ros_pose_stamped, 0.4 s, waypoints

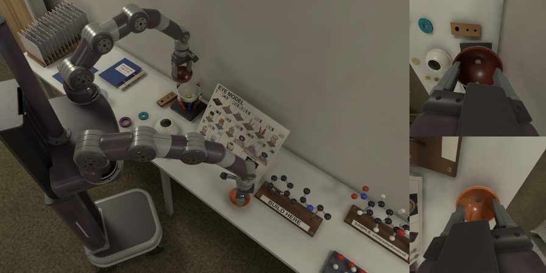R 569 -335 51, 1 0 -100, -53 -85 0, 65. L 537 339 222, -1 0 -100, 95 30 -1, 78. Base. Camera 162 -811 1275, 25 55 -80, 93 -37 4
right_pose: {position: {x: 0.5692, y: -0.3351, z: 0.0507}, orientation: {x: -0.962, y: 0.274, z: -0.003, w: 0.002}}
right_gripper: {position: 0.0649}
left_pose: {position: {x: 0.5367, y: 0.3387, z: 0.2216}, orientation: {x: -0.591, y: -0.807, z: 0.003, w: 0.003}}
left_gripper: {position: 0.0783}
base: {forward: 0.0000, left: 0.0000, turn_left: 0.000}

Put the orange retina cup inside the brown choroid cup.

right_pose: {position: {x: 0.5683, y: -0.3352, z: 0.0824}, orientation: {x: -0.962, y: 0.274, z: -0.003, w: 0.002}}
right_gripper: {position: 0.0692}
left_pose: {position: {x: 0.5465, y: 0.3109, z: 0.2038}, orientation: {x: -0.591, y: -0.807, z: 0.003, w: 0.003}}
left_gripper: {position: 0.0824}
base: {forward: -0.0001, left: -0.0001, turn_left: 0.000}
